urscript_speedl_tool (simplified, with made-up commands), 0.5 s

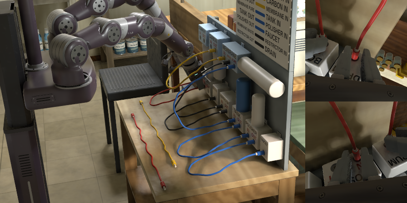R 157 827 2026, 31 88 36, -22 -30 93, 22. L 135 828 2109, 44 88 -18, -22 30 93, 22. Base. Camera 903, -3 40 91, 100 6 0

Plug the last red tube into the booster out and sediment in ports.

right: speedl(in_tool([0.106, -0.020, -0.193, 0.33, -0.10, 0.26]), a=5)
right: rq_move(195)
left: speedl(in_tool([0.031, -0.014, -0.097, -0.41, -0.14, -0.39]), a=5)
left: rq_move(194)
set_base([0.000, 0.000, 0.000])
